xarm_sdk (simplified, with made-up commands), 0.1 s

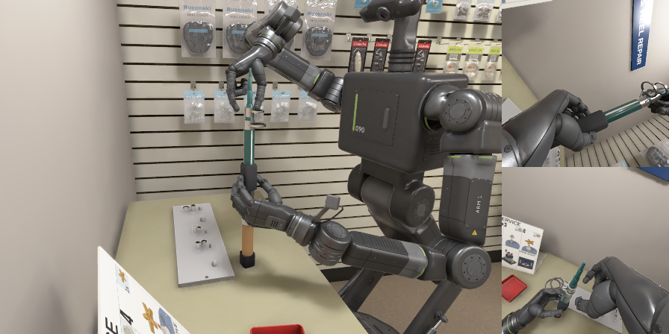R 460 -1 1198, 5 29 -96, 99 -17 0, 18, tips 15 24 124, 15 70 125, 7 43 69, -10 42 60, -22 41 54. L 466 31 1030, 2 -91 40, -100 -3 -1, 28, tips 15 -22 125, 22 -65 126, 4 -65 126, -13 -64 122, -27 -61 109. Base. Camera 750 646 1285, -40 -86 -31, -91 42 2
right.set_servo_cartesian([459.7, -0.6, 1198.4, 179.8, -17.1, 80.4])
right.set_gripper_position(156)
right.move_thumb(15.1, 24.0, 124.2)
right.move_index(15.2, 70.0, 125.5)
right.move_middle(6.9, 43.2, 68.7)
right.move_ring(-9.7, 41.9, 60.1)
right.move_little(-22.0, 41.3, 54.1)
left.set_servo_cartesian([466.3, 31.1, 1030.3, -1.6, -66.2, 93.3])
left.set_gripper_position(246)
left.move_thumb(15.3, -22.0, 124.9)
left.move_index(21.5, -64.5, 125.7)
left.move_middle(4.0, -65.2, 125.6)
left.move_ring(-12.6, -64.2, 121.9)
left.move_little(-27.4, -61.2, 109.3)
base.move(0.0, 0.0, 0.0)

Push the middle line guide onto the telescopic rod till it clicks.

right.set_servo_cartesian([460.3, -30.4, 1183.1, 180.1, -16.8, 75.7])
right.set_gripper_position(139)
right.move_thumb(14.7, 25.5, 124.8)
right.move_index(15.0, 68.7, 125.5)
right.move_middle(6.0, 43.5, 72.7)
right.move_ring(-9.7, 40.6, 64.8)
right.move_little(-21.0, 39.6, 57.9)
left.set_servo_cartesian([466.1, 31.0, 1029.4, -1.5, -66.2, 93.2])
left.set_gripper_position(113)
left.move_thumb(15.1, -43.9, 119.0)
left.move_index(20.0, -50.1, 121.0)
left.move_middle(4.2, -59.5, 123.6)
left.move_ring(-12.4, -61.6, 121.1)
left.move_little(-26.8, -61.3, 108.9)
